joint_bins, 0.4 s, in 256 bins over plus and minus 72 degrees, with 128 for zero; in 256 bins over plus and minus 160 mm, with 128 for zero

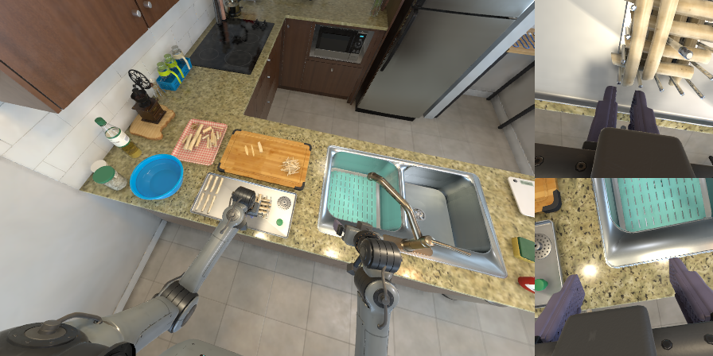R joints -14 4 -5 131 1 -87 5, 429 -232 1162, 50 0 -87, 0 -100 0, 94. L joints 1 0 -15 91 8 -93 7, 431 158 982, 0 0 -100, 0 -100 0, 18. Torso joints 781. Base. Head 15 63. Camera 221 16 1814, 44 12 -89, 26 -97 0

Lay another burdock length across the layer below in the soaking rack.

128 128 128 128 128 128 128 255 122 129 150 141 123 121 111 49 128 128 128 128 128 128
